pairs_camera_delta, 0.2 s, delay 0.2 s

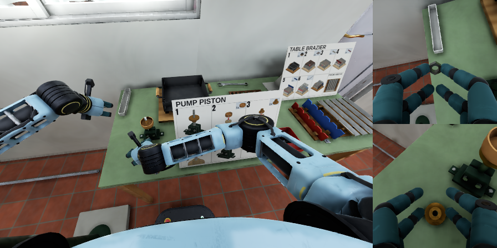R -195 112 556, -46 8 88, 71 -56 42, 33, tips 19 -25 131, 19 25 131, -19 25 131, -19 -25 131. L -355 -60 557, -14 3 99, 98 12 13, 13, tips 19 15 130, 19 -14 131, -19 -9 129, -19 9 129. Base. Camera 1378, 0 -60 -80

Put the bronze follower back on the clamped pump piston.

R: position x=+1 y=+15 z=+19 grip=+1 index index_x=+0 index_y=+0 index_z=+0 middle middle_x=+0 middle_y=+0 middle_z=+0 ring ring_x=+0 ring_y=+0 ring_z=+0 | L: position x=+0 y=+0 z=+0 grip=-13 thumb thumb_x=+0 thumb_y=-3 thumb_z=-1 index index_x=-2 index_y=+6 index_z=-2 middle middle_x=+0 middle_y=+0 middle_z=+0 ring ring_x=+0 ring_y=+0 ring_z=+0 | base forward=+0 left=+0 turn_left=+0.0
